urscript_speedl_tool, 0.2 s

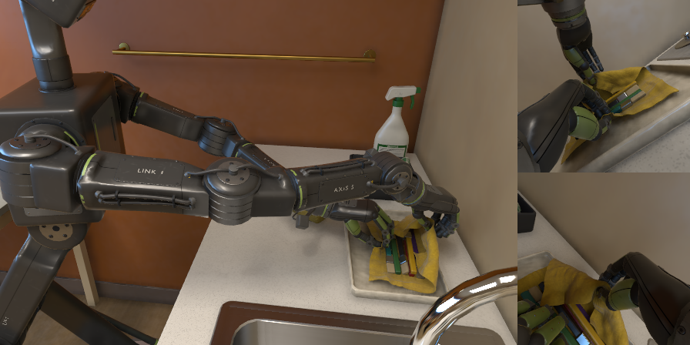R 374 489 694, 20 97 13, 95 -23 23, 0, tips 16 45 122, 22 58 125, 4 55 124, -12 52 122, -27 55 109. L 281 550 712, 59 79 -17, -76 61 22, 1, tips 16 -42 121, 21 -57 124, 4 -59 124, -13 -57 122, -28 -59 109. Base. Camera 1483, 0 46 89, 100 0 0

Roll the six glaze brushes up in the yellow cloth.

speedl(in_tool([0.000, 0.000, 0.000, 0.00, 0.00, 0.00]), a=5) # right
rq_move(254) # right
set_thumb([0.000, 0.000, 0.000]) # right
set_index([0.000, 0.000, 0.000]) # right
set_middle([0.000, 0.000, 0.000]) # right
set_ring([0.000, 0.000, 0.000]) # right
set_little([0.000, 0.000, 0.000]) # right
speedl(in_tool([0.000, 0.013, -0.001, -0.14, -0.01, 0.00]), a=5) # left
rq_move(255) # left
set_thumb([0.000, -0.009, -0.001]) # left
set_index([0.000, 0.003, -0.001]) # left
set_middle([0.000, 0.008, 0.000]) # left
set_ring([0.000, 0.000, 0.000]) # left
set_little([0.000, 0.000, 0.000]) # left
set_base([0.000, 0.000, 0.00])
